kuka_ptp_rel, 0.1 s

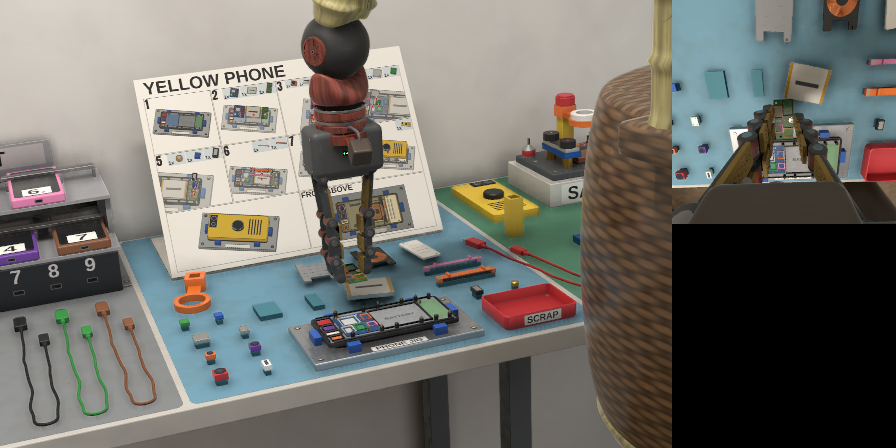R joints -20 36 42 83 -1 18 32, 538 180 871, 1 0 -100, -20 -98 0, 25. Torso joints 412. Base. Camera -623 825 1386, 83 -45 -33, -50 -87 -7

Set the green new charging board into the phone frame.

PTP_REL {A1 0.54, A2 -1.93, A3 1.52, A4 2.66, A5 -0.14, A6 -2.40, A7 -0.40}
GRIP(22.5)
